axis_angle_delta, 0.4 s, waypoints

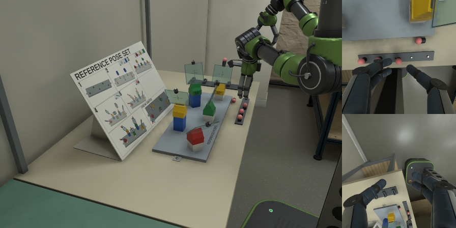R 397 -413 181, -4 9 -99, -99 -10 3, 54, tips 0 -36 145, 12 35 146, -12 35 146. L 319 -10 75, 2 2 -100, 11 -99 -2, 30, tips 0 24 145, 12 -23 147, -12 -23 147. Base. Camera -48 1041 550, 51 -72 -47, -82 -57 0

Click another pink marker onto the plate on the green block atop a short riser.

right position: 0.0 0.0 0.0; gripper: 5.5; thumb: 0.0 0.0 0.0; index: 0.0 0.1 0.0; middle: 0.0 0.1 0.0
left position: -0.5 -0.2 -1.8; rotation: -0.53 0.65 -0.54 1.9; gripper: 3.0; thumb: 0.0 -0.1 0.0; index: 0.0 0.0 0.0; middle: 0.0 0.0 0.0
base: 0.0 0.0 0.0
